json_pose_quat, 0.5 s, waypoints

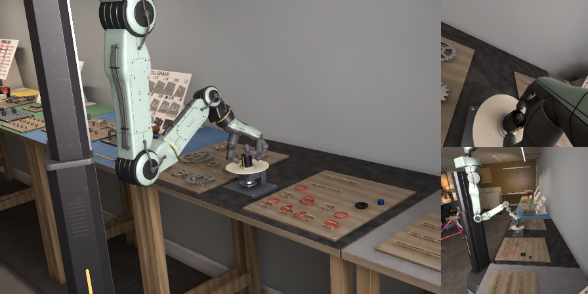R 429 190 90, -1 0 -100, 100 -4 -1, 33, tips 22 21 132, 21 92 133, 8 53 88, -13 48 78. Base. Camera -66 -1510 691, 22 93 -29, 96 -26 -8
{"arm": {"position": [0.429, 0.190, 0.090], "rotation": [0.004, -0.720, -0.694, 0.004], "gripper": 0.033, "thumb": [0.022, 0.021, 0.132], "index": [0.021, 0.092, 0.133], "middle": [0.008, 0.053, 0.088], "ring": [-0.013, 0.048, 0.078]}, "base": [0.000, 0.000, 0.000]}

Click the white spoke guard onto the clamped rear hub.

{"arm": {"position": [0.429, 0.189, 0.104], "thumb": [0.021, 0.020, 0.132], "middle": [0.008, 0.053, 0.090], "ring": [-0.013, 0.049, 0.079]}}
